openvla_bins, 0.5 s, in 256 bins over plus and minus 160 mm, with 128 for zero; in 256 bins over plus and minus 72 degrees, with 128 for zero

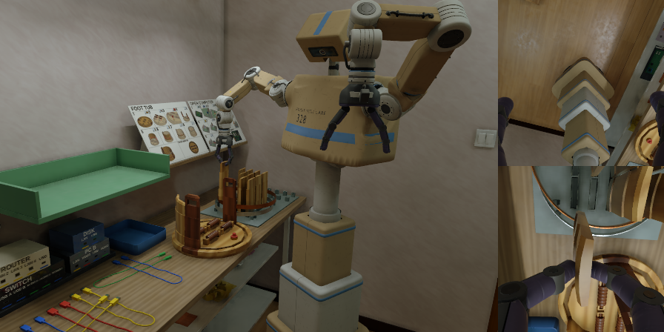R -128 -14 1863, -2 97 24, 88 13 -45, 7, tips 0 -11 144, 0 13 145. L 257 -48 881, -2 97 24, -99 -5 11, 126, tips 0 75 146, 0 -74 147. Base. Camera 716, 2 -97 -24

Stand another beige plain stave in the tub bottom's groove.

71 164 38 128 117 125 0 128 128 128 128 128 128 128 128 128 128 128 128 255 128 128 128 128 128 128 128 128 128
